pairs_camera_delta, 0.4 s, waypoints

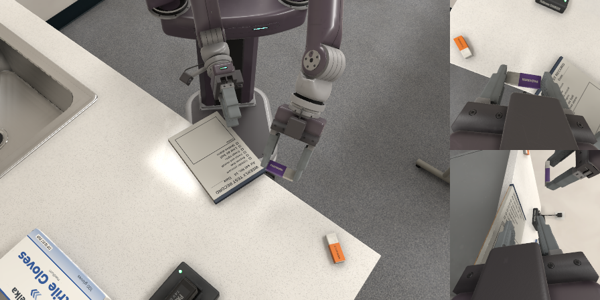R 19 -77 939, 24 93 -27, 8 -30 -95, 40. L 118 36 819, -30 89 33, -89 -39 24, 61. Camera 1739, -1 -52 -86

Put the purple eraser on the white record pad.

R: position x=+12 y=-16 z=+49 rotation rx=-9.7 ry=+7.5 rz=+7.0 | L: position x=+0 y=-1 z=+0 rotation rx=-0.1 ry=+0.0 rz=+0.0 grip=-10
